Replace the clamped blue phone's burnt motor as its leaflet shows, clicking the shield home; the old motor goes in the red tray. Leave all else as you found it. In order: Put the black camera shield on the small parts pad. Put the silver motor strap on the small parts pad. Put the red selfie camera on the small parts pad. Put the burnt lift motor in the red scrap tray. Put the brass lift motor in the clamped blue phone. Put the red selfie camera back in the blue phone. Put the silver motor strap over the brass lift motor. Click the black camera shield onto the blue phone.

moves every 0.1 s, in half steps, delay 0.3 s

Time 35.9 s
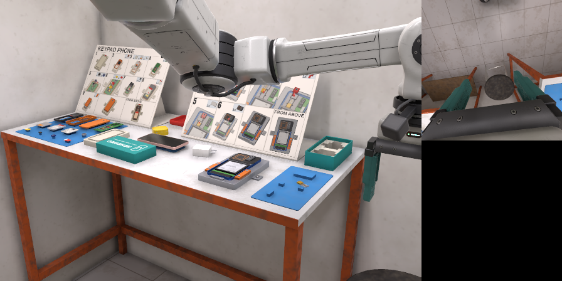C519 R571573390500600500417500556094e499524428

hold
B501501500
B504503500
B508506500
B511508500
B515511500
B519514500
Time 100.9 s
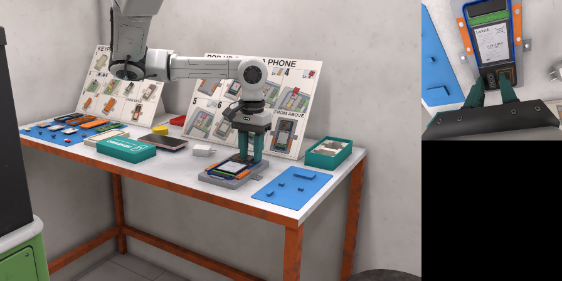C519 R526602514500600500418500558034e445536530

R496452492
R492436487e498478516
R485434477e496476516
R480440472
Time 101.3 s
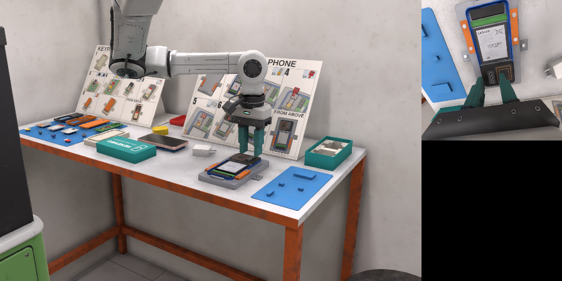C519 R526597514500600500418500558034e445535531

R480456472
R486472480
R491488488
hold
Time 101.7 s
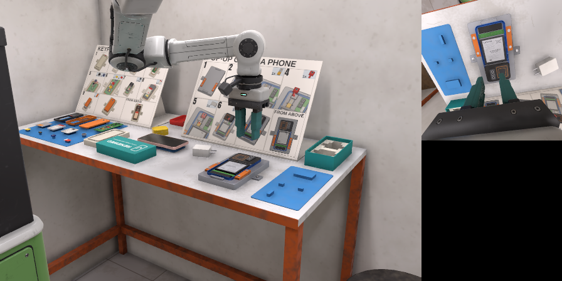C519 R523584510500600500418500558034e444530534

hold
hold
hold
hold
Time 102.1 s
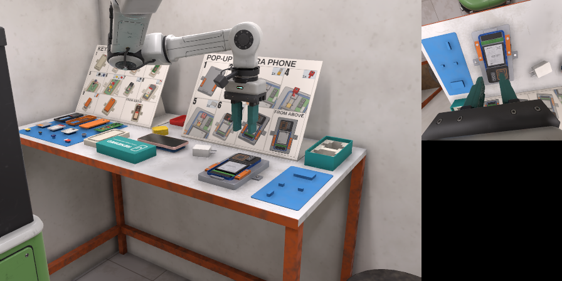C519 R521580507500600500418500558034e443530534

hold
hold
hold
hold
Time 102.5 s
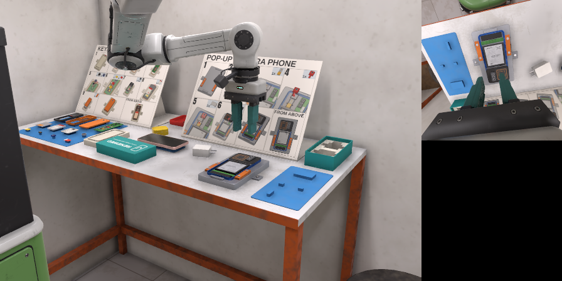C519 R521580507500600500418500558034e443530534

hold
hold
hold
hold
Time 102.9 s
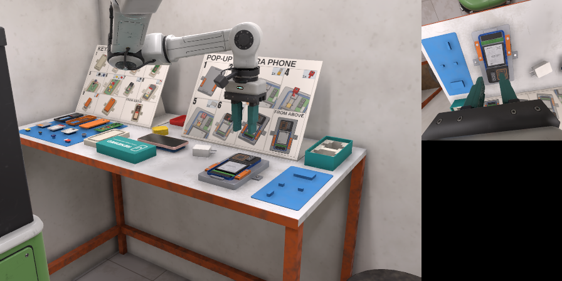C519 R521580507500600500418500558034e443530534

done
